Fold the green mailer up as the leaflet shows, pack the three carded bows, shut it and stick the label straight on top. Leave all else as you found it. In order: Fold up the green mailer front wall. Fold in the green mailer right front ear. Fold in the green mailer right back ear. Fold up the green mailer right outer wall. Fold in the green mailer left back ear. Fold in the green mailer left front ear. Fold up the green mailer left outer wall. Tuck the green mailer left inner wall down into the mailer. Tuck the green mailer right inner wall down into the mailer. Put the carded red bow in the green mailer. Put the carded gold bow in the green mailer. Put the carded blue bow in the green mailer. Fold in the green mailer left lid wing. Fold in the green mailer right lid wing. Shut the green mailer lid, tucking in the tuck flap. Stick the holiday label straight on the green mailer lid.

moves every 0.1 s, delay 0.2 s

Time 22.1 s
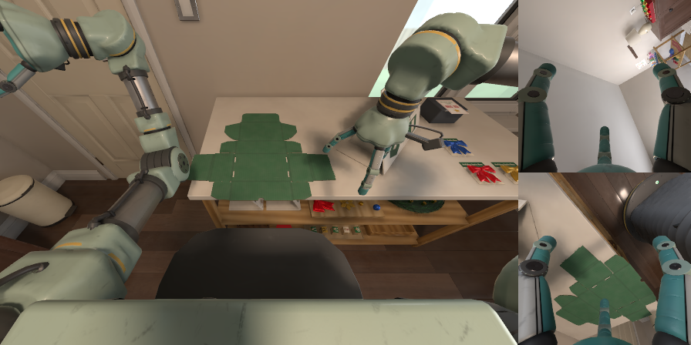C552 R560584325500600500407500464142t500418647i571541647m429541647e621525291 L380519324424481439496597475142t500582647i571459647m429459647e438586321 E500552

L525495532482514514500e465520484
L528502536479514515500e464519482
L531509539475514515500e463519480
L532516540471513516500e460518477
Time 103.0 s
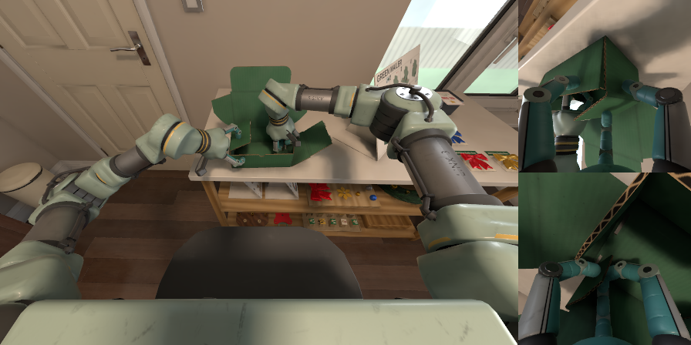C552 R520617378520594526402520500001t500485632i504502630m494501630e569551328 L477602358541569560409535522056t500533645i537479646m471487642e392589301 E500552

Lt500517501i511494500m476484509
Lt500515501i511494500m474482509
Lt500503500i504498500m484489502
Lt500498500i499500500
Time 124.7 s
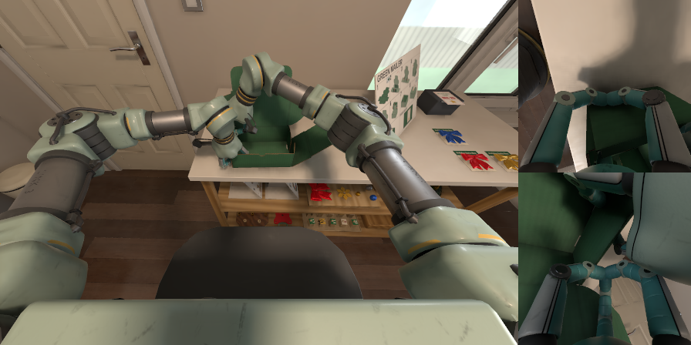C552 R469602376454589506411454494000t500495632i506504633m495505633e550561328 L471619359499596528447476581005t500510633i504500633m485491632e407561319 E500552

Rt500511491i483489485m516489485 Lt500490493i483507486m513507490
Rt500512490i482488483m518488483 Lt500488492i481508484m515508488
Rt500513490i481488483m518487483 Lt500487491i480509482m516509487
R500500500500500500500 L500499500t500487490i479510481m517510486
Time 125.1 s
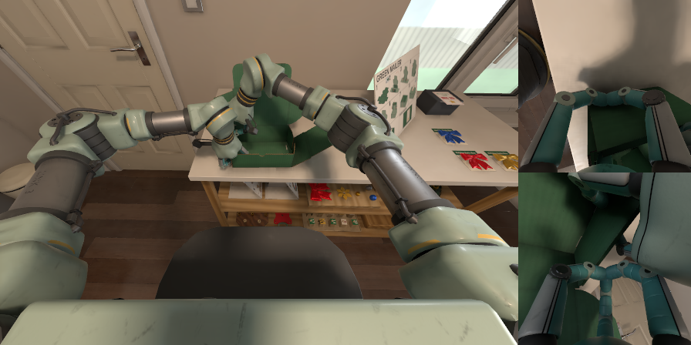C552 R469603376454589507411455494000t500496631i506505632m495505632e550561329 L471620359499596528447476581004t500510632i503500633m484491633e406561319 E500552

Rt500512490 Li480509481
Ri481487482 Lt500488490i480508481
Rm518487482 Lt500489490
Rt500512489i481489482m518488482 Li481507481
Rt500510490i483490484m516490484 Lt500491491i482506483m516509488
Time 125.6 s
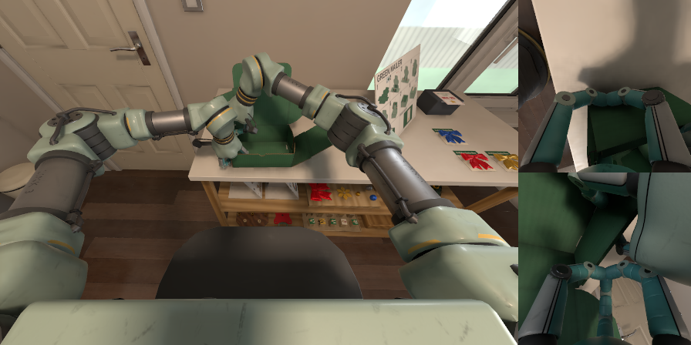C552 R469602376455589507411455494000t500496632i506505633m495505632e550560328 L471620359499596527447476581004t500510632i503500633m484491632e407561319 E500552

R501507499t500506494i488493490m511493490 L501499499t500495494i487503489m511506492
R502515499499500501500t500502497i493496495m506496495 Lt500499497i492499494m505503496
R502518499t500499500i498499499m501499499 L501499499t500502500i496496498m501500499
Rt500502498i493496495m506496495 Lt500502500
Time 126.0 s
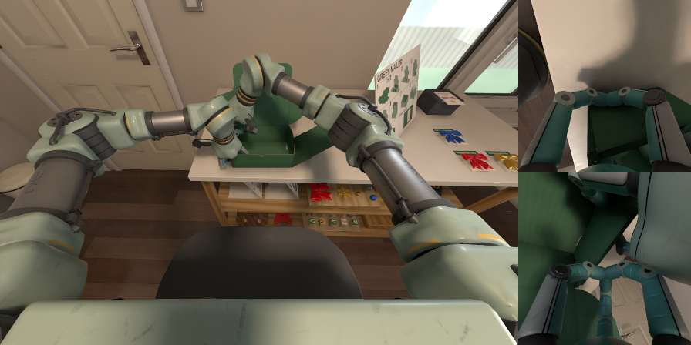C552 R469602376454589507411455494000t500495631i506504632m495505632e550561328 L471620359499596527447476581005t500511631i503501632m484491632e406561318 E500552

Rt500506494i487491488m513492489
Rt500509491i483488483m517490484 Lm503501498
Rt500508492i484488484m516490485 Lt500499499i494498497m504502497
Lt500493495i488502490m512506492
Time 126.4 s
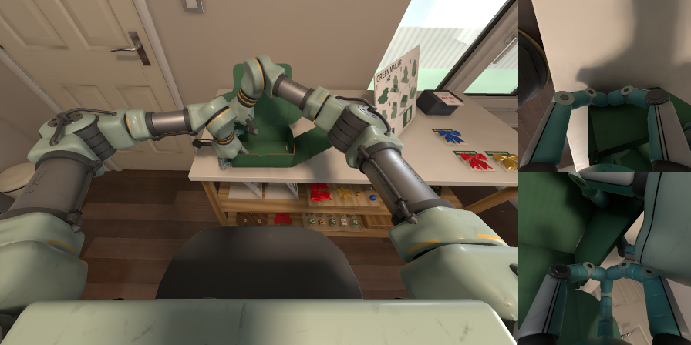C551 R469603377454588507411454493000t500496630i506506631m495507631e551562329 L471620360499596528447476581008t500513631i504500632m483491633e406561319 E500552

Ri484488485 Lt500488491i482505483m518510486
R501516499t500507493m515491486 Lt500491494i484504486m515508489
R502520499 Lt500496497i488501492m510505494
R502522499i485488486 Lt500501500i494498497m504502498
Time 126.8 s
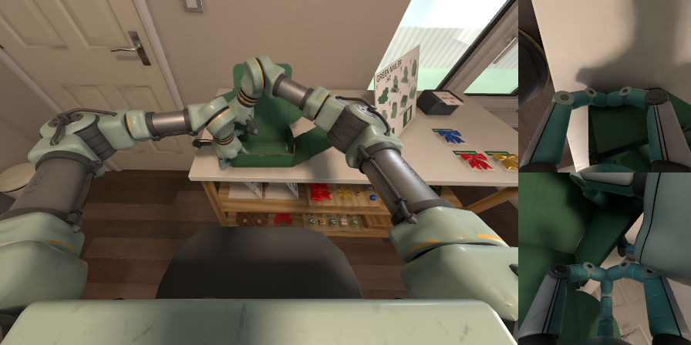C551 R469603377454589507411454494000t500496629i506506630m495507630e550561329 L471620359499596528447476581005t500511630i503500631m484491632e406561319 E500552

Rt500506493 Lt500502501i496496499m502500499
R502522499m515491487 Lt500502501
Ri486488486m515492487
Rt500505494i486488487 Lt500499499i495497497m504502497
Rm514492488 Lt500493495i488501490m511506492
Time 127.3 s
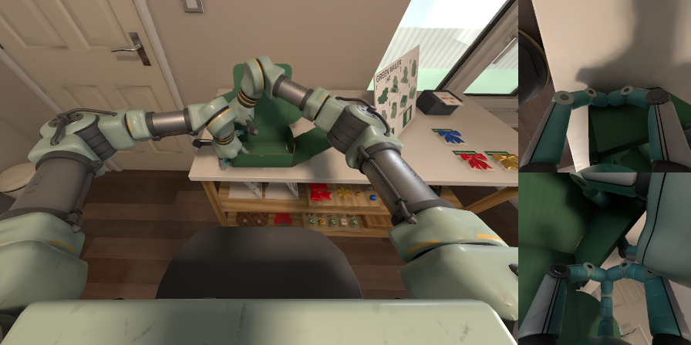C551 R470603377454588507411454493000t500497628i507507629m495507629e551562329 L471620360499596528447476581008t500514631i504500632m483491633e407561320 E500552

Lt500488491i482505483m518510486
Lt500490493m517510487
Rt500504495m514492489 Lt500495496i487502490m512506492
Ri487488488m514493489 Lt500499499i492499495m507503496
Lt500503501i497495499m502500499
hold
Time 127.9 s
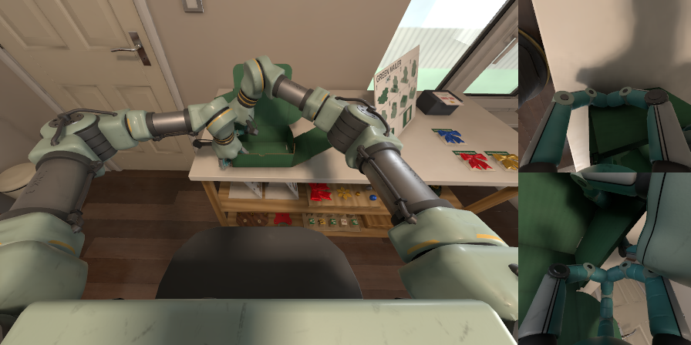C551 R470604377454589507411455493000t500497627i507507628m495507628e550562329 L471620360499596528447476581006t500511630i503500631m484491632e407561319 E500552

Lm502501499
Lt500499500i495497498m504502498
Lt500493496i487502491m511506493
Lt500487492i481507484m518510487
L501499500500500500500i481507483m517510486
Lt500493496i485504489m512507491
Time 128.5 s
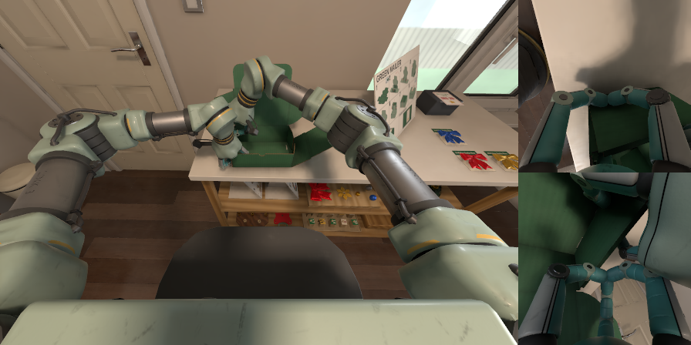C551 R470604377454589507411455493000t500497627i507507628m495507628e550562329 L471620360499596528447476581007t500512630i504500632m484491632e407561319 E500552

Lt500498499i490500495m507503496
Ri488488488 Lt500502501i496497499m502500499
hold
Ri488488489
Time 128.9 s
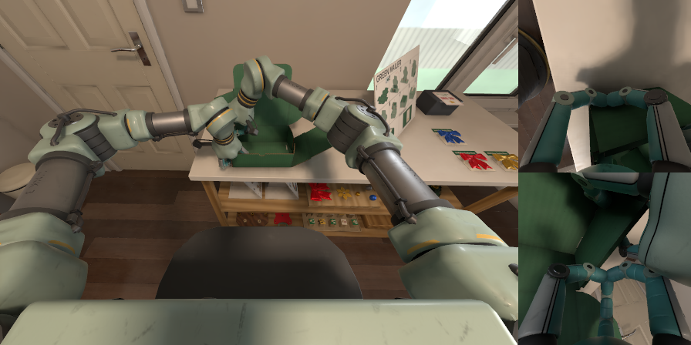C551 R470604377454589507411455493000t500497627i507507628m495507628e550562329 L471620360499596528447476581006t500511631i504500632m484491632e406561319 E500552

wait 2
Lt500496497i490500494m508504495
Lt500491493i484504486m515508489
Lt500489491i481506482m518510486
Lt500494495i486503488m512507491
Lt500498499i491500495m507504496
Lt500502501i496497499m502501499
Li496496499
Lm502501499
hold
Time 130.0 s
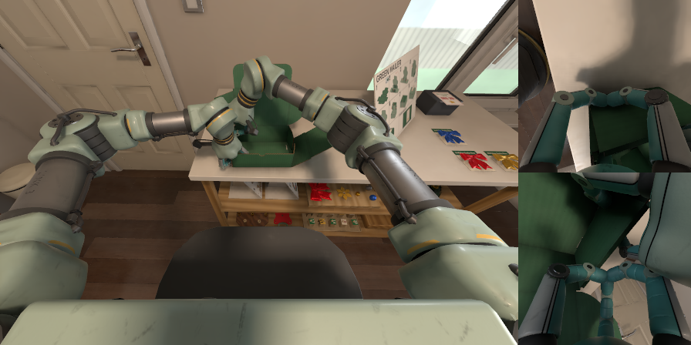C551 R470604377454589507411455493000t500497627i507507628m495507627e550562329 L471620360499596528447476581006t500512630i504500632m484491632e406561319 E500552

Lt500495497i489501492m510506494
Lt500489492i483505484m516509487
Lt500489492i482505483m517510487
Lt500494496i486502490m512507492
Lt500499499i491499495m506503496
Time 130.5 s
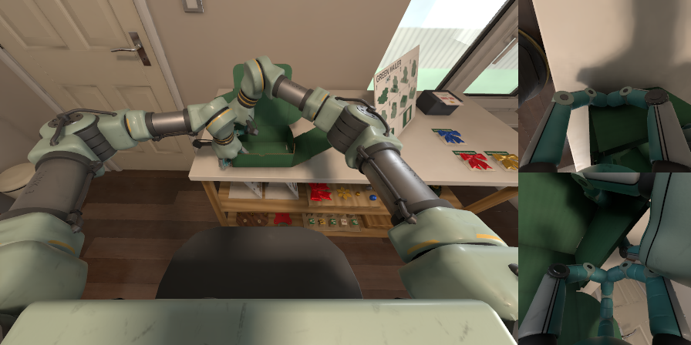C551 R470604377454589507411455493000t500497626i507507628m495507627e550562329 L471620360499596528447476581006t500511630i504500632m484491632e406561319 E500552

Lt500503501i496496499m502500499
hold
Lm502501499
Lt500499500i494497498m504502498
Lt500493496i488502491m511507493
Lt500488492i482505483m517510487
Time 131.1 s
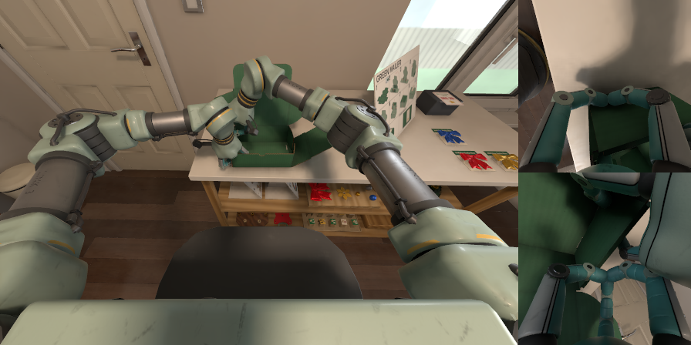C551 R470604377454589507411455493000t500497627i507507628m495507627e550562329 L471620360499596528447476581008t500514631i504500632m484490632e406561319 E500552

Lt500490492i482505483m517510487
Lt500495496i486502489m512507492
Lt500499499i491499495m507504496
Lt500503501i496496499m502501499
R502516499t500503497i490488490m513494491 Lt500503501i497495499m501500499
R502503499t500491505i501495501m501501502 Lt500507501i504491500m500500499
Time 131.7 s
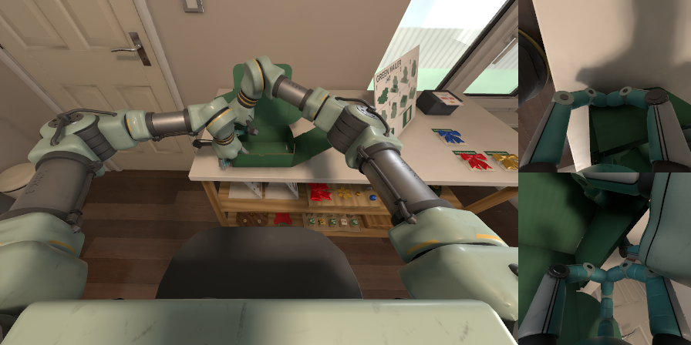C551 R470604377454589507411455493000t500497627i507507628m495507627e550562329 L471620360499596528447476581006t500512630i504500632m484491632e406561319 E500552

R505487497t500473511i522507511m481513511 Lt500511501i513486501m498499500
R515468493500500499500t500462514i533514512m469520514 Lt500512501i517486501m497499500
R529455486502500498500t500462513i533517511m471516511 Lt500507501i515490501m497499501
R549459477505500495500t500476505i524514505m483507504 Li508497500
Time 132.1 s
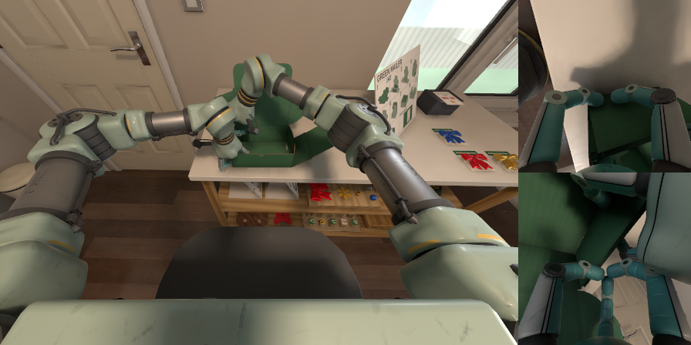C552 R470602376455589506411455494018t500485631i516508634m487513634e551561328 L472620359499596528447476581021t500521632i511491632m483490632e407561318 E500552

R565471469507500493500t500494501i515509502m494500500 Lt500499500i502500500
R576483465508500491500t500502500i511505501m499498500 Li499502500
R581489464508500490500t500505500i508501501 L500495501
R581490465508500490500i497497500m501498500 L500485500t500499500
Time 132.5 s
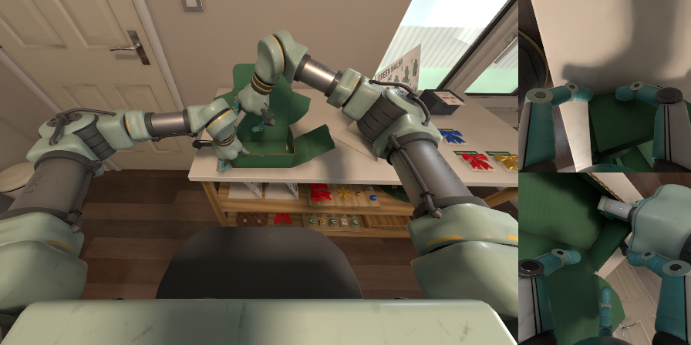C552 R485590370460591511409460493073t500455641i539524642m464523641e564553328 L472620359499596529447474581033t500525632i522486633m480489633e406561318 E500552

R581490466508500490500t500502500i492495499 L500470499i499501500
R582492470507500493500i492495499 L501451499
R584494475505501496500t500501500i494497499m501499500 L506442502497501500500t500499501
R586497484503501501500t500501500 L522446514490501499500i500501500
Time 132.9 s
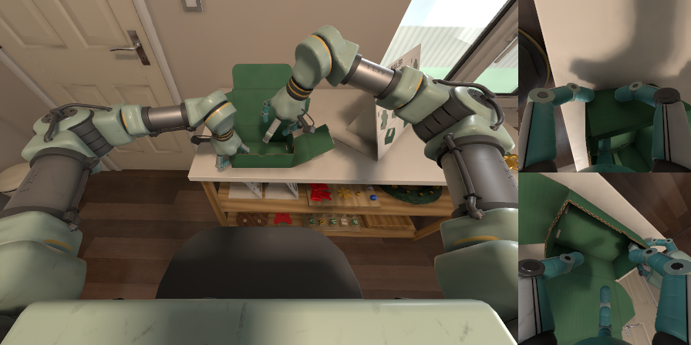C552 R511588360469593520405471489069t500459641i539522642m465522641e589550321 L471615359499596528447476581031t500524632i520487633m480489633e406559318 E500552

R587499491501500504500t500501500m501499500 L539463525482502498500t500499500
R587502497500500507500 L550488531478502497500
R586505499500500509500t500501500i499500500m501499500 L549512530479503497500
R584513499500500511500 L533536520485502497500
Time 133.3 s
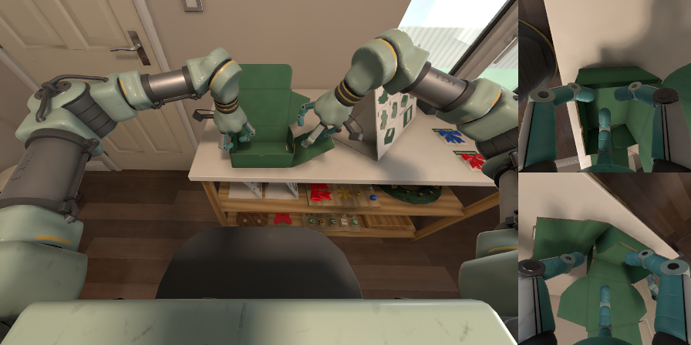C552 R538587356468592524405470489064t500460641i535520641m466521641e612550307 L478599364501599517448486584030t500523633i520488633m480489633e413547322 E500552

R577524497503501512500 L516552510
R556544496511503511500 L503555503498500499500
R529557495517506508500 L499548500
R498556494517506505500 L498533499
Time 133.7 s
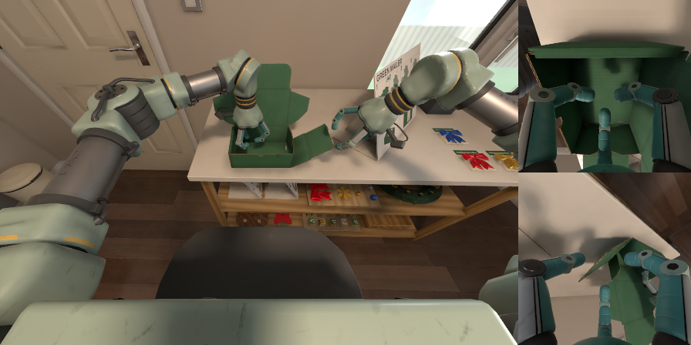C552 R564592356457587525410459489063t500461641i534520641m466520641e627556288 L489610370503600500450502586030t500523632i520488633m480489633e431551326 E500552

R479542495513505503500 L499521499
R476523497 L499514499
R484510498 L499511500
L499510499
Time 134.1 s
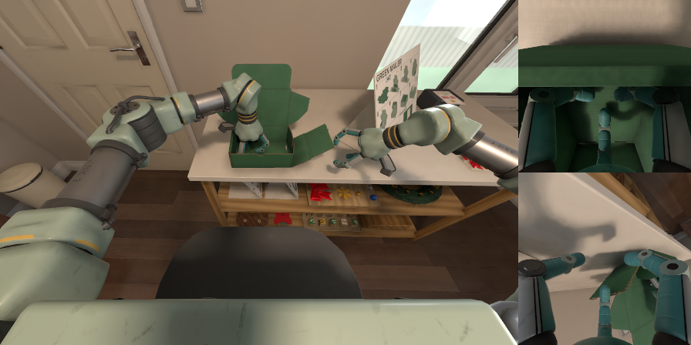C552 R565609356454579541412455487063t500461641i534520641m466520641e634565275 L489621370503600500449502586030t500523632i520488633m480489633e431559326 E500552

L499508499
R498499499m500500499 L499507498
Lt500500501
Lm500499500
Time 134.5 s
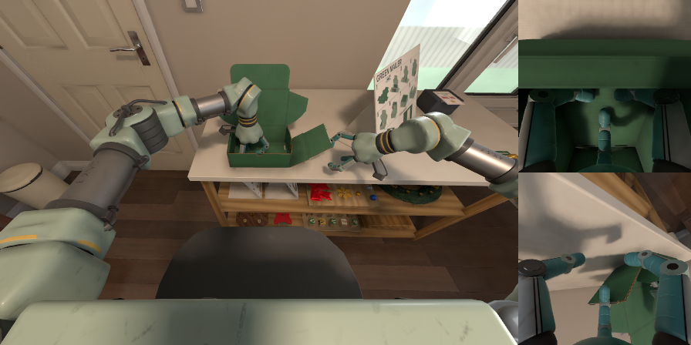C552 R563610356454578543412455487063t500461641i534520641m466520641e634567276 L489624371503600501449501586029t500523632i520488632m480489633e432561326 E500552

Lt500500501m501500500
Lt500498499i497502499m504502498
Rm500500501 Lt500496499i495504498m507504497
Lt500496499i494504498
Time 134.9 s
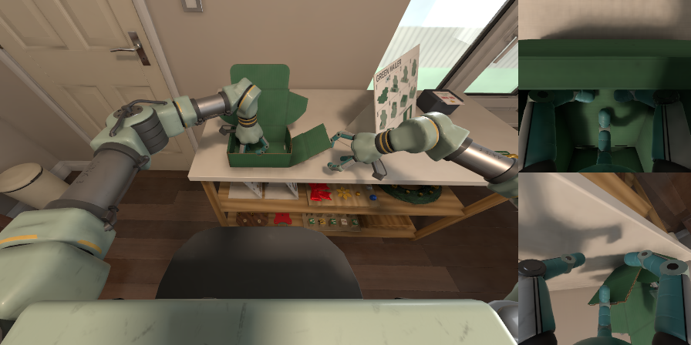C552 R562610356454578543412455487062t500461641i534520641m466519640e634567276 L489624371503600501449501586029t500523632i520488631m481489632e432561326 E500552

hold
R498499500 Li499501501m500499500
Lt500501502i501499502m498498501
Li502499503m497498502
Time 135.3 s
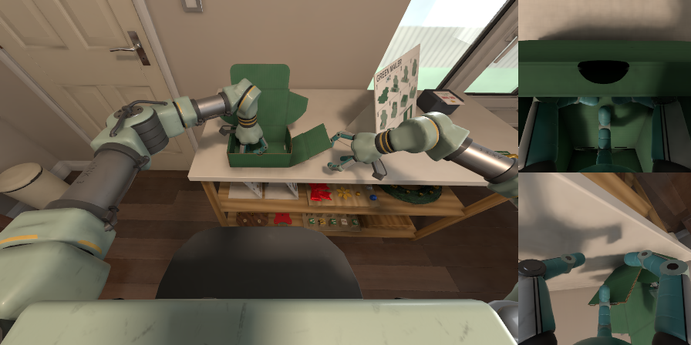C552 R562610356454578543412455487062t500461641i534520641m466519641e634567276 L489624371503600501449501586017t500519629i514492629m487492629e432562326 E500552

Lt500502503i503498503m496498502
Li504498503
Lt500503503i504497503
Lm497498502
R494495499501500501500 Li504497503
R486490500502500501500
R478484500504500502500
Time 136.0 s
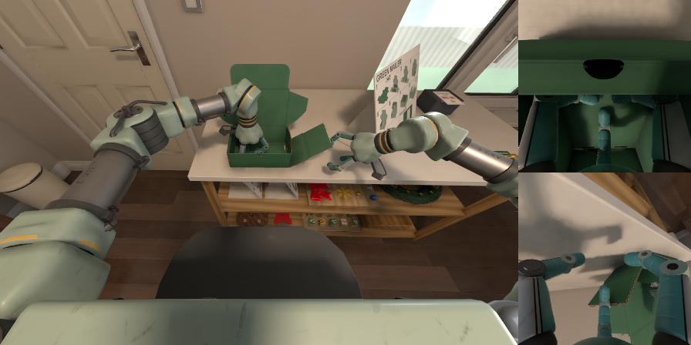C552 R562611356454578543412455487062t500461641i534520641m466519641e634568276 L489624371503600501449501586020t500519630i515492629m484491630e432562326 E500552

R473481500504500502500 Lm497499502
R471481500504500503500e493499514
R469483500504500504500
R468484500503500504500
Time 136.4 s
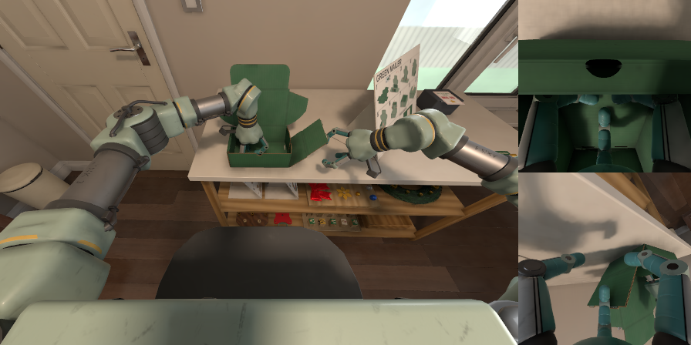C552 R556606356452575546413453485062t500461641i534520641m466519641e633568278 L489624371503600501449501586021t500519630i515491629m484490630e432562326 E500552

R467485500503500505500
R466486500504500505500
R466489500504500504500
R465493500505501504500
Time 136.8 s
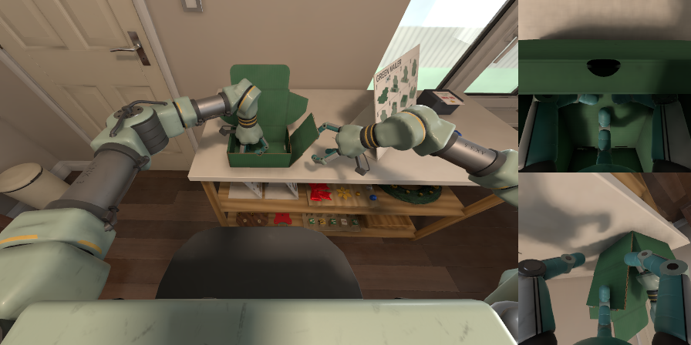C552 R546601357449571548415450484062t500461641i534520641m466519641e630568283 L489624371503600501449501586021t500520630i516491629m483490630e432562326 E500552

R465497500506502503500
R465501501507503503500
R465502501508503502500m500501499e482516519
R466504501507501499500e479512522
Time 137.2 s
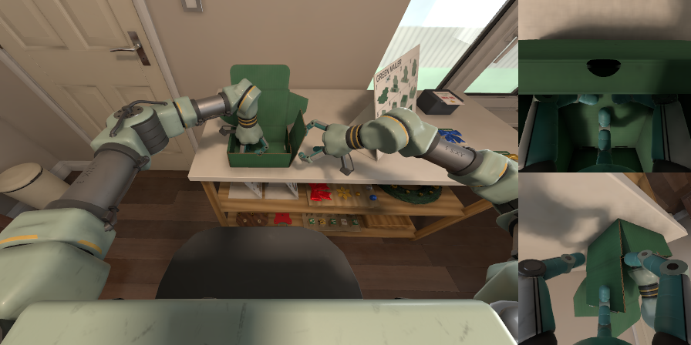C552 R535599357446566553417447482062t500461641i534520641m466519641e626572288 L489624371503600501449501586021t500520630i516491629m483490630e432562326 E500552

R468505501506496492500
R472507502502493486500
R476510502499491482500
R480512502495490482500
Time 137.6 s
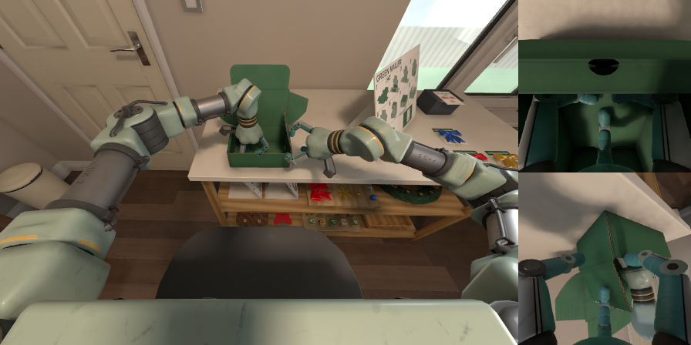C552 R525601358448563558416451478062t500461641i534520641m466518640e620575295 L489624371503600501449501586021t500520630i516491629m483491631e432562326 E500552

R485513503493488482500m500504502
R489514504492487483500
R493514504492486483500
R495514504491486484500
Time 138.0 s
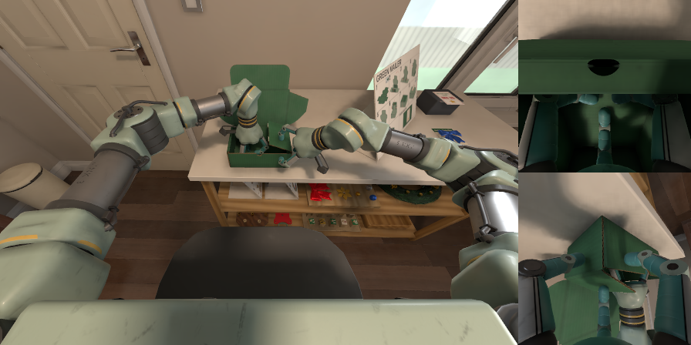C552 R519605358455575549411467470063t500461641i534520641m466519640e612572304 L489624371503600501449501586022t500520630i516491629m483490631e432562326 E500552

R496513503491486484500
R498513503491486485500
R499513503491486485500
R500512503491485486500
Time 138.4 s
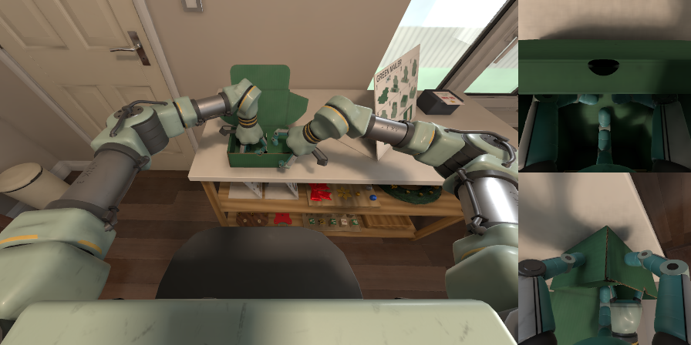C552 R518610359463586536412479458064t500461641i534520641m465521641e605566311 L489624371503600501449501586021t500520630i516491629m483490631e432562326 E500552

R500511502491484486500m503499500
R501509501492483487500m504498500
R501505501493482488500
R502503500493481489500t500501500m504497499
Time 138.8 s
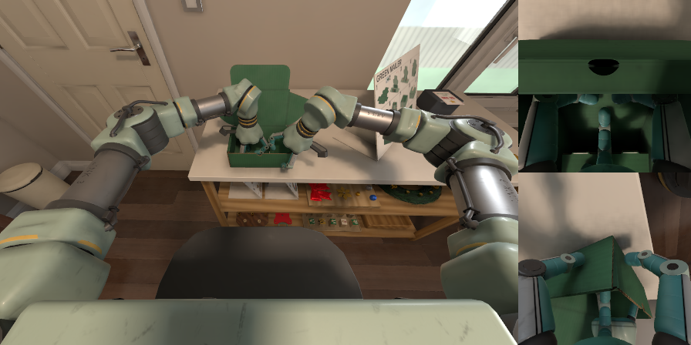C552 R519614360472593522417488445065t500460641i534520641m464522641e599561315 L489624371503600501449501586021t500520630i516491629m483491631e432562326 E500552

R503502499493481490500
R503500499493480492500m504498499
R503500498493480493500m504498499
R504499498494479494500
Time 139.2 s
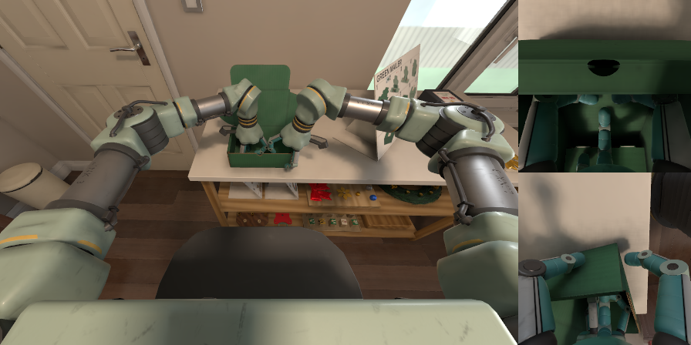C552 R520615360480598510429493430063t500461641i534520641m465520641e593556319 L489624371503600501449501586021t500520630i516491629m483491631e432562326 E500552

R504499497494479496500
R505498497495478497500m504499500
R505499497496479498500
R504499498497483499500
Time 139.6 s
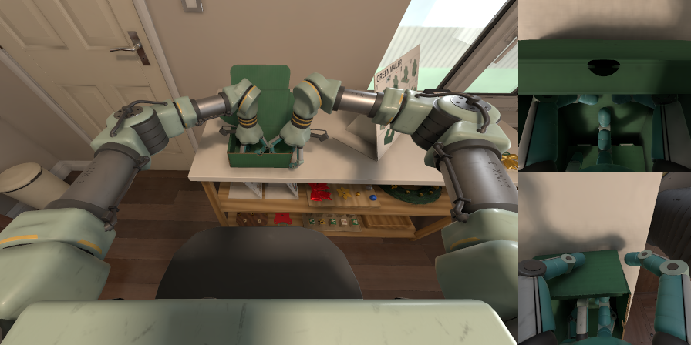C552 R521615359485599499446491416063t500461641i534520641m465519641e589553321 L489624371503600501449501586021t500520630i516491629m483491631e432562326 E500552

R503499498498489499500
R501499499m505499499
Rm505500499
hold
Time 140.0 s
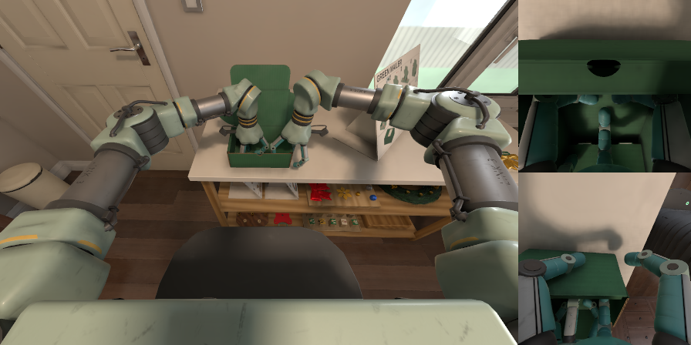C552 R523615358487599493461489409063t500461641i534520641m465519641e588551321 L489624371503600501449501586021t500520630i516491629m483491631e432562326 E500552

hold
R500502499502500499500t500503497i495497494m502500500
R500504500503499498500t500505494m501500500
R501506500505499497500i496497494
R501506501505499497500i496498496m500501500
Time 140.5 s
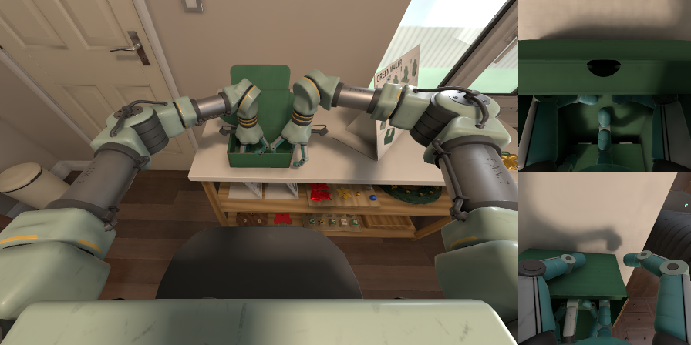C552 R523615358488599494462490408060t500462640i531518638m466519641e588550322 L489624371503600501449501586021t500520630i516491629m483491631e432562326 E500552

R501507501506500497500i496498497
R501507501506500497500t500502498i496498498
R502506501507500496500t500503497i496497499
R501504501508501496500t500503498i496497500m501499500
